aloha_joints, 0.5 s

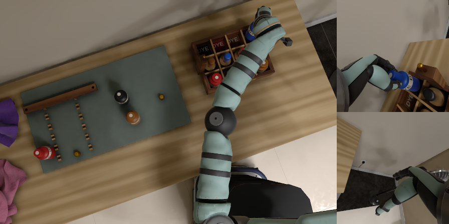R joints 126 121 -97 131 -124 89 -153, 419 -405 1052, 0 0 -100, 96 -30 0, 81, tips 13 -10 103, 18 89 104, 3 90 105. L joints 96 19 -47 36 71 -78 49, 750 50 954, 2 1 -100, -99 14 -2, 20, tips 13 -22 104, 18 -55 105, 3 -55 105. Torso joints 181. Base. Camera 315 356 1978, 12 0 -99, 1 -100 0
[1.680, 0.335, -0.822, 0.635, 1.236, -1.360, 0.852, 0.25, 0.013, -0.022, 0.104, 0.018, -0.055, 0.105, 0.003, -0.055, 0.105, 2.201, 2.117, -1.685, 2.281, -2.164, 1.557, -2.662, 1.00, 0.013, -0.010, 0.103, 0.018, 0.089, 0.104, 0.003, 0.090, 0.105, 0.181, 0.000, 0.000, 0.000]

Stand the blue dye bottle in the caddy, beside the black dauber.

[1.616, 0.322, -0.841, 0.643, 1.184, -1.286, 0.848, 0.07, 0.014, -0.029, 0.102, 0.017, -0.050, 0.104, 0.004, -0.053, 0.104, 2.201, 2.118, -1.685, 2.281, -2.164, 1.558, -2.662, 1.00, 0.013, -0.010, 0.103, 0.018, 0.089, 0.104, 0.003, 0.090, 0.105, 0.181, 0.000, 0.000, 0.000]
